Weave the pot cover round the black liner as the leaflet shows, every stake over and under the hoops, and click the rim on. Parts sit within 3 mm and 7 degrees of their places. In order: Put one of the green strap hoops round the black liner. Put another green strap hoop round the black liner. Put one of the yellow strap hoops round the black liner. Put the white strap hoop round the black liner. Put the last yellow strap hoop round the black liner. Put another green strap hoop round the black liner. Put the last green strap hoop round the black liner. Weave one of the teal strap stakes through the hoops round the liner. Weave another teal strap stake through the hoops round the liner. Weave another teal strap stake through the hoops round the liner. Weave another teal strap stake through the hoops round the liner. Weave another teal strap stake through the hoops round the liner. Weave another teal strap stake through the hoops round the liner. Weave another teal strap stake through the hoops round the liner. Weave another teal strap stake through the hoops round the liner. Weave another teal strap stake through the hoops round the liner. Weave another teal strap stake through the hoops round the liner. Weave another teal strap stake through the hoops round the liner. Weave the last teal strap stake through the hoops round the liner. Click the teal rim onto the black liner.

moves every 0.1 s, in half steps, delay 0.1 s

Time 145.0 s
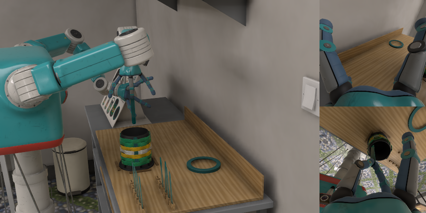C517 R469607621500600499507499400000t500496623i579500620m500506624r421500620e477551549 L480625682588514455477430432126t500594609i592500611m500406610r405500609e395570746

R499500498502500499500
hold
hold
R497504510496502501500
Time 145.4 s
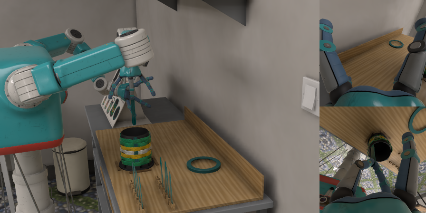C517 R469607621500600500508500400000t500496623i579500620m500506624r421500620e477551549 L480625682588514455477430432126t500594609i592500611m500406610r405500609e395570746

R496512518491502502500
R498518514493502500500
R500522503
R498526497504500499500
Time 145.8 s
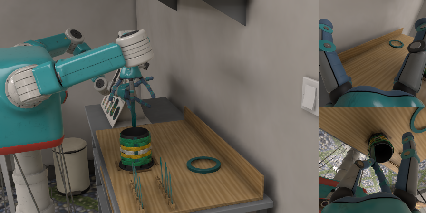C517 R469611624499600496506496400000t500496623i579500620m500506624r421500620e477552554 L480625682588514455477430432126t500594609i592500611m500406610r405500609e395570746

R499528498506500501500
R500530500500500500500
R498530501496500498500
R497530500500500500500
